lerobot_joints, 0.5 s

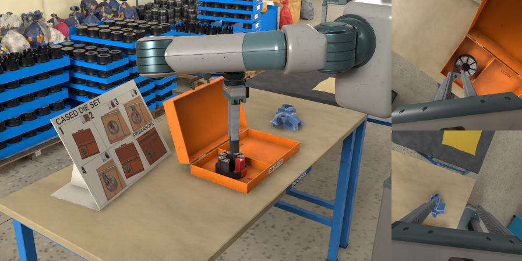R joints 114 79 -98 112 -80 102 -76, 470 -500 1159, 0 0 -100, -94 -35 0, 128. L joints 86 48 -103 136 -98 85 -37, 397 221 957, -9 7 -99, 81 -58 -12, 27. Torso joints 787. Base. Camera -526 1278 1589, 66 -63 -40, -69 -72 0
{"right_j1.pos": 113.6, "right_j2.pos": 79.2, "right_j3.pos": -98.0, "right_j4.pos": 112.3, "right_j5.pos": -80.3, "right_j6.pos": 102.2, "right_j7.pos": -76.4, "right_grip.pos": 100, "left_j1.pos": 86.3, "left_j2.pos": 47.7, "left_j3.pos": -102.6, "left_j4.pos": 135.8, "left_j5.pos": -97.8, "left_j6.pos": 85.2, "left_j7.pos": -36.8, "left_grip.pos": 21, "t1.pos": 786.5, "forward.pos": 0.0, "left.pos": 0.0, "turn_left.pos": 0.0}

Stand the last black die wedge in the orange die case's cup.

{"right_j1.pos": 113.7, "right_j2.pos": 79.2, "right_j3.pos": -98.0, "right_j4.pos": 112.3, "right_j5.pos": -80.2, "right_j6.pos": 102.3, "right_j7.pos": -76.4, "right_grip.pos": 100, "left_j1.pos": 84.5, "left_j2.pos": 47.1, "left_j3.pos": -104.6, "left_j4.pos": 135.0, "left_j5.pos": -101.0, "left_j6.pos": 83.5, "left_j7.pos": -36.4, "left_grip.pos": 0, "t1.pos": 785.4, "forward.pos": 0.0, "left.pos": 0.0, "turn_left.pos": 0.0}
